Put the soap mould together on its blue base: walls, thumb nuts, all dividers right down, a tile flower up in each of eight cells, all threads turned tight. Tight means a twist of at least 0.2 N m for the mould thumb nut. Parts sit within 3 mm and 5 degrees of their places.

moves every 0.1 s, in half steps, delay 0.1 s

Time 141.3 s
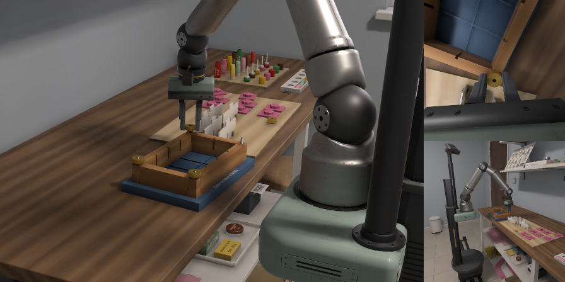C521 R493643640500600500402500519026e537522592

R500502500500612500500
R500502500500612500500
R501502501500612500500
R501504501500612500500
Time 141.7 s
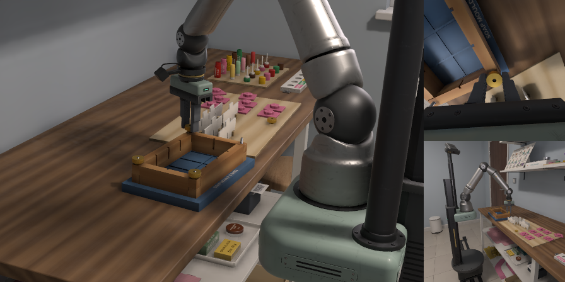C521 R493643640500600500451500587026e531522588

R501504501500612500500
R501504501500612500500
R501502501500612500500
R501502501500612500500
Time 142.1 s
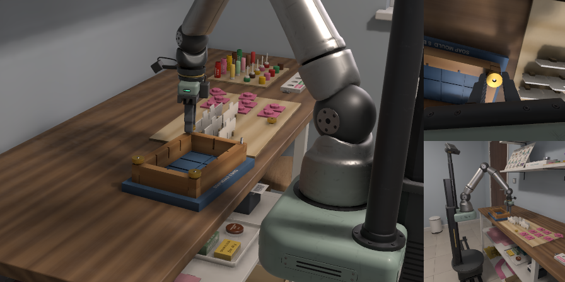C521 R493643640500600500534500594026e525522583

R501502501500612500500e465508475
R501502501500612500500
R501504501500614500500
R501504501500614500500
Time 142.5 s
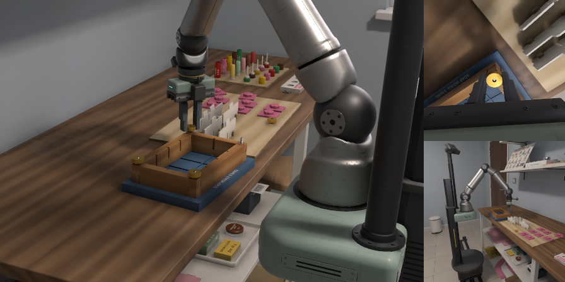C521 R493643640500600500594500535026e518524578

R501504501500612500500
R501504501500612500500
R501504501500612500500
R500502500501612499500
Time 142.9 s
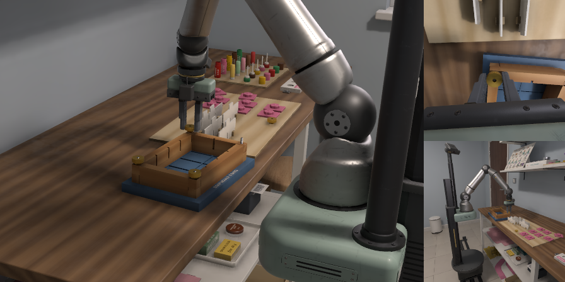C521 R493643640500600500587500451026e512527573

R500502500501612499500
R500504500500612500500e461526473
R500504500500610500500
R500504500500610500500
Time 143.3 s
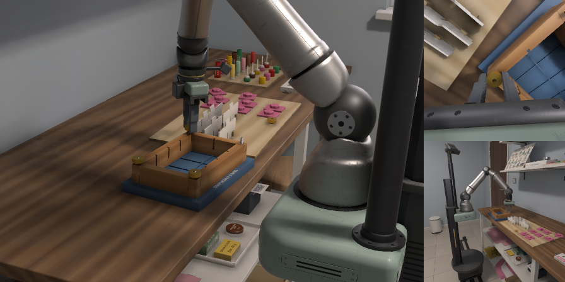C521 R493643640500600500520500402026e504532568

R500502500500612500500
R500502500500612500500
R500502500500612500500
R500502500500608500500e462538478
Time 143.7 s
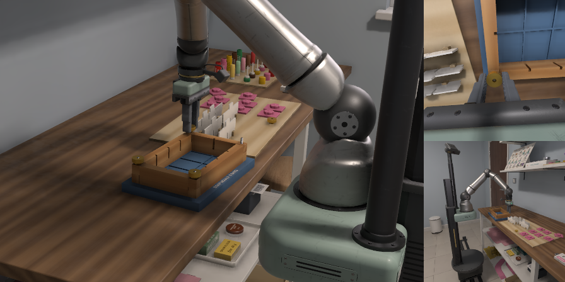C521 R493643640500600500439500421026e496538563

R500502500500588500500
R500502500500560500500
R501502501500530500500
R501502501500510500500
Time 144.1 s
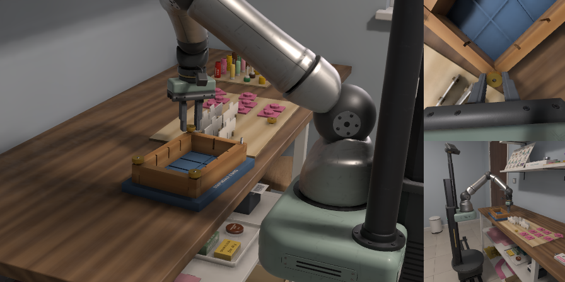C521 R493643640500600500405500468026e492543560

hold
hold
R500502500500500500510
hold
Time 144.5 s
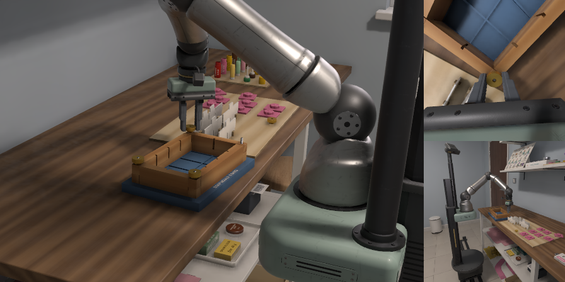C521 R493644640500600500405500470035e492543560

hold
hold
R500500500500486500500
R501498501500466500500
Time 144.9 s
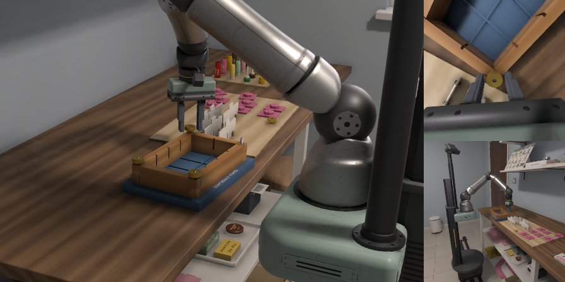C521 R493644640500600500406500466036e492543560

R501498501500440500500
R500500500500412500500
R500500500500396500500
R500500500500392500500
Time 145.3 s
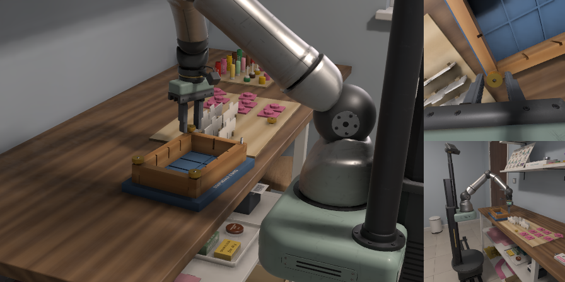C521 R493644640500600500443500418036e498537564

R500500500500392500500
R500500500500392500500e528478518
R500498500500392500500
R499500501500392500500
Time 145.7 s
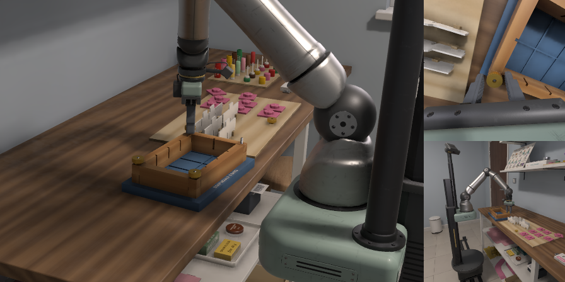C521 R493644640500600500523500403036e504531568

R500500500500392500500
R500500500500392500500
R500498500500392500500
R500500500500392500500
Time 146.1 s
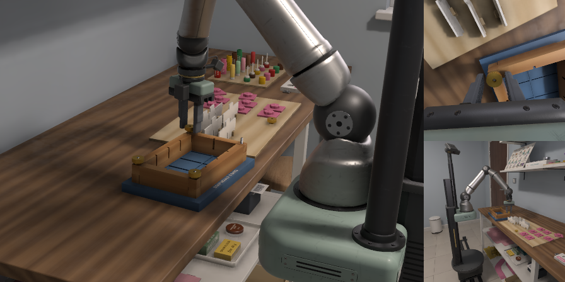C521 R493643640500600500592500461036e512527573

R500500500500392500500
R500500500500392500500
R500500500500392500500
R500500500500392500500
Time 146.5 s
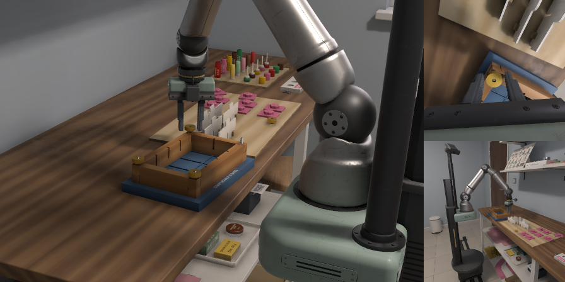C521 R493644640500600500594500533036e519524579

R500500500500392500500
R500500500499392499500
R500500500499392499500
R500500500500392500500e521496516
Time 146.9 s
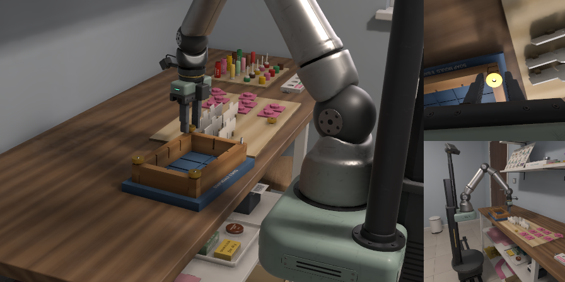C521 R493644640500600500538500592036e526523584

R500500500500390500500
R500500500500392500500
R501500501500406500500
R501500499500428500500
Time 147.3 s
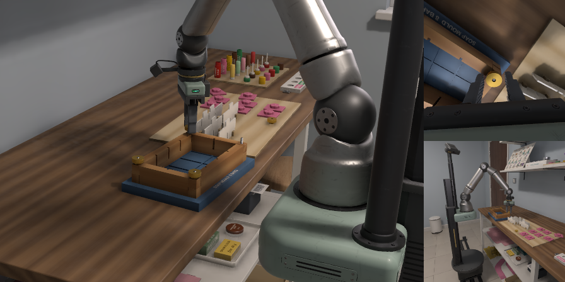C521 R493643641500600500461500592036e531522588

R499500499500456500485
R500500500500482500500
hold
R500500500500502500494
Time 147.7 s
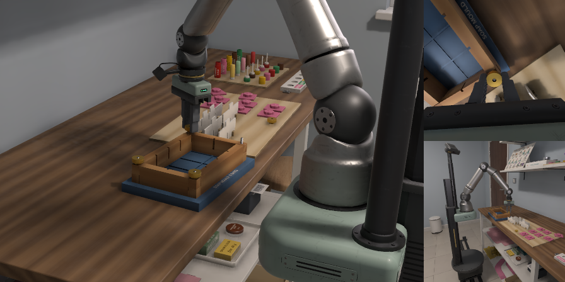C521 R493643640500600500443500582024e532522589

R500500500500514500500
R500500500500532500500
R500500500500560500500
R500500500500588500500
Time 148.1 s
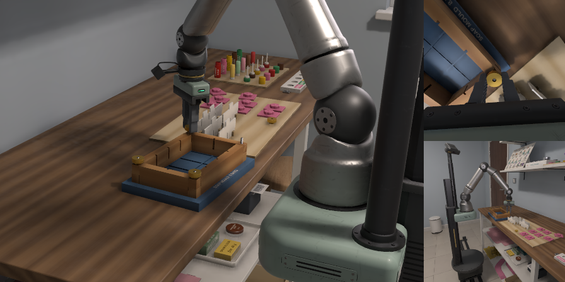C521 R493643640500600500466500594024e531522587

R500500500500604500500
R500500500500608500500
R500500500500608500500
R500500500500608500500
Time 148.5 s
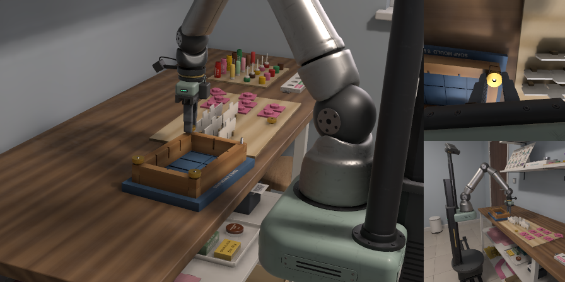C521 R493644640500600500545500589024e525523583

R500500500500610500500
R500500500500610500500e467508474
R501500501500608500500
R501500501500608500500
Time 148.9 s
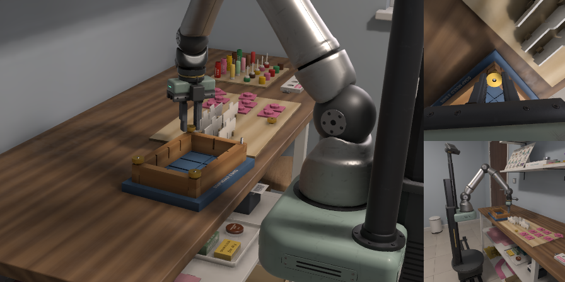C521 R493644640500600500597500526024e518524578

R501500501501608499500
R500500500501608499500
R501500501500608500500
R501500501500608500500
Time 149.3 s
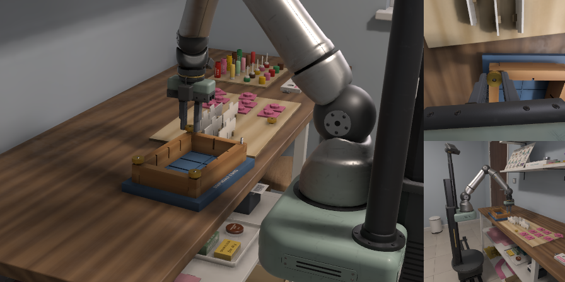C521 R493644640500600499584500445024e512527573

R501500501501610499500
R501500501501610499500
R500500500501608499500e460526472
R500500500500608500500
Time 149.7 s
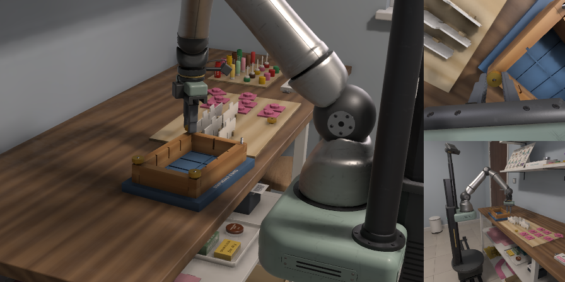C521 R493644640500600500504500400024e504532568

R500500500500608500500
R501500501501610499500
R501500501501608499500
R500500500500608500500
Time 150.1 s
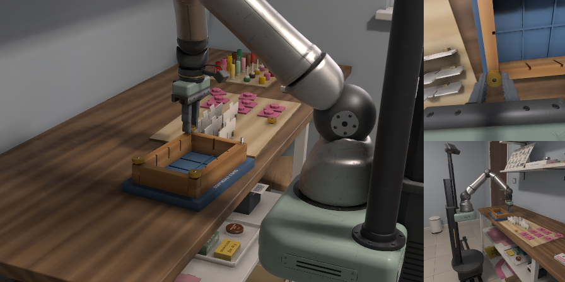C521 R493644640500600500436500423024e497538563

R500500500500596500500e469534479
R500500500500572500500
R500500500500544500500
R500500500500518500500
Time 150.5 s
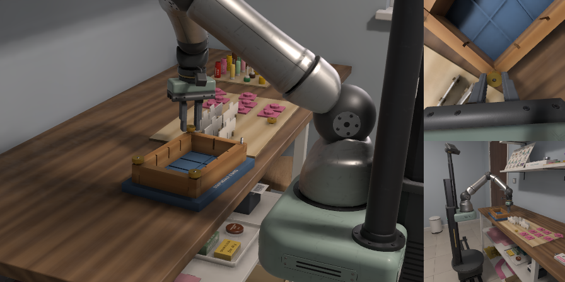C521 R493644640500600500405500469024e492543560

hold
hold
R500500500500500500512
hold
hold
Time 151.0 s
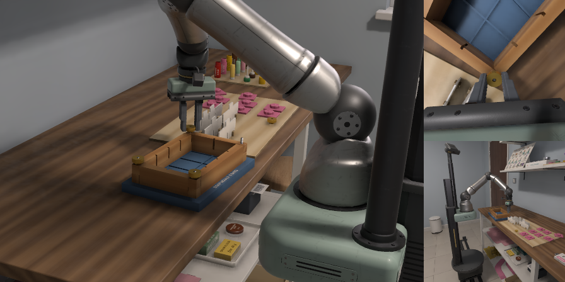C521 R493644640500600500404500471036e492544560

hold
R500500500500488500500
R500500500500466500500
R501500501500438500500
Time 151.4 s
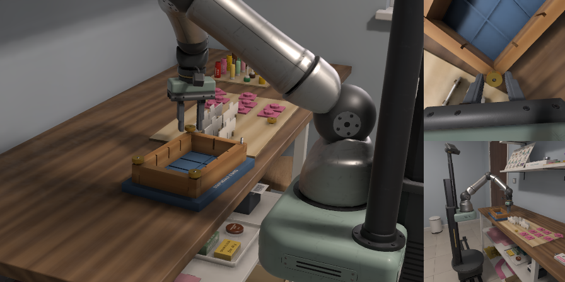C521 R493644640500600500407500464036e493542560

R501500501500412500500
R500500500500396500500
R500500500501390499500
R500500500501390499500e528474518
